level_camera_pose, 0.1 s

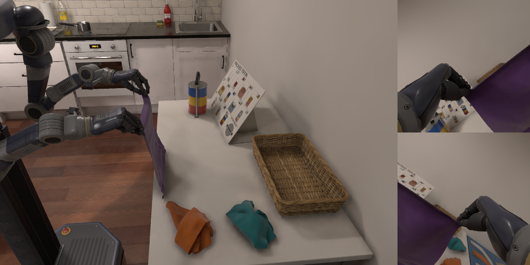R -185 466 712, 70 68 22, 65 -73 20, 0, tips 15 42 126, 24 48 125, 6 49 127, -10 43 56, -22 42 51. L -211 470 993, 72 69 -11, -68 72 10, 0, tips 14 -40 125, 24 -48 125, 3 -48 126, -10 -43 56, -22 -41 51. Base. Camera 1604, 0 55 83, 100 0 0
R454617428570568522565427520000t500500500i500500500m500500500r500500500l500500500 L447617498572569489432572510000t500500500i500500500m500500500r500500500l500500500 B500500500

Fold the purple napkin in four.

R452610428569570522566428521000t503526490i496489495m499488493 L446611498570570489430571511000t503476490i497509497m502510494
